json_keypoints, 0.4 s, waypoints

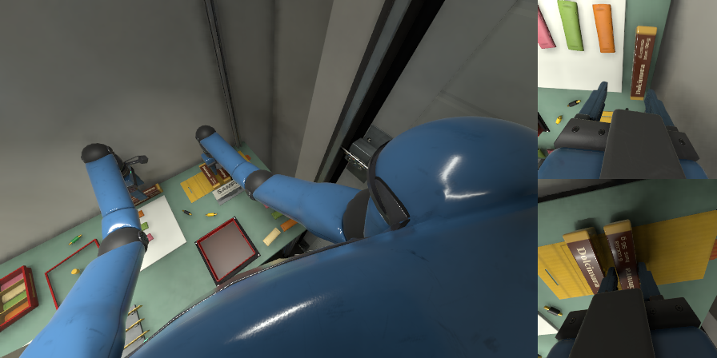R 659 -83 35, 0 0 -100, 13 -99 0, 39. L 676 242 95, 0 0 -100, 100 0 0, 68. Base. Camera 91 -34 768, 46 -26 -85, -50 -87 0
{"right": {"points": [659.4, -83.4, 154.7, 655.6, -54.1, 34.7, 663.3, -112.6, 34.7]}, "left": {"points": [675.4, 242.8, 214.9, 719.7, 242.1, 95.0, 631.8, 242.5, 94.8]}, "base": [0.0, 0.0, 0.000]}

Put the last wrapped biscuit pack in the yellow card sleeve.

{"right": {"points": [659.1, -83.4, 154.7, 655.5, -54.2, 34.7, 663.2, -112.6, 34.7]}, "left": {"points": [676.5, 266.9, 215.8, 721.0, 272.6, 96.1, 633.7, 262.1, 95.5]}, "base": [-0.1, 0.2, 0.000]}
